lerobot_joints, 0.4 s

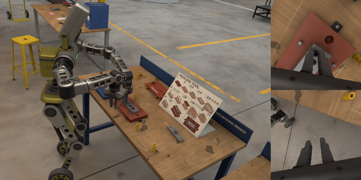R joints 121 77 -116 113 -82 92 -25, 375 -360 192, 0 0 -100, 87 -50 0, 21. L joints 87 -10 -104 56 -85 78 -153, 470 -94 60, -1 1 -100, 62 78 0, 12. Torso joints 417. Base. Camera 322 -1542 1032, 13 85 -51, 99 -9 10
{"right_j1.pos": 121.3, "right_j2.pos": 76.7, "right_j3.pos": -115.6, "right_j4.pos": 113.2, "right_j5.pos": -81.8, "right_j6.pos": 92.0, "right_j7.pos": -25.0, "right_grip.pos": 19, "left_j1.pos": 86.8, "left_j2.pos": -10.0, "left_j3.pos": -103.8, "left_j4.pos": 55.8, "left_j5.pos": -84.6, "left_j6.pos": 78.1, "left_j7.pos": -153.0, "left_grip.pos": 11, "t1.pos": 417.3, "forward.pos": 0.0, "left.pos": 0.0, "turn_left.pos": 0.0}

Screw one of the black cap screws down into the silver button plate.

{"right_j1.pos": 121.3, "right_j2.pos": 76.7, "right_j3.pos": -115.6, "right_j4.pos": 113.1, "right_j5.pos": -81.8, "right_j6.pos": 92.0, "right_j7.pos": -25.1, "right_grip.pos": 19, "left_j1.pos": 86.8, "left_j2.pos": -9.9, "left_j3.pos": -103.8, "left_j4.pos": 55.8, "left_j5.pos": -84.8, "left_j6.pos": 78.0, "left_j7.pos": -149.6, "left_grip.pos": 20, "t1.pos": 417.3, "forward.pos": 0.0, "left.pos": 0.0, "turn_left.pos": 0.0}
